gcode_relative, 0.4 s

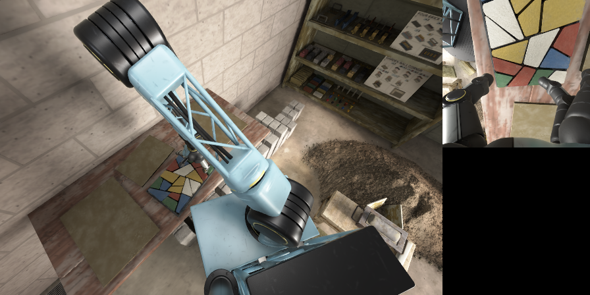R 473 166 118, 2 2 -100, 86 51 3, 94, tips 0 -60 176, 30 124 157, 0 57 178, -30 124 157. Base. Camera 5 181 1024, 49 -16 -85, -32 -95 0

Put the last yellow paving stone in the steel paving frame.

G91 G1 X47.2 Y-28.0 Z30.3 A-1.1 B1.3 C-0.1 S94.6
M100 (ring) 0.0 1.1 -0.1
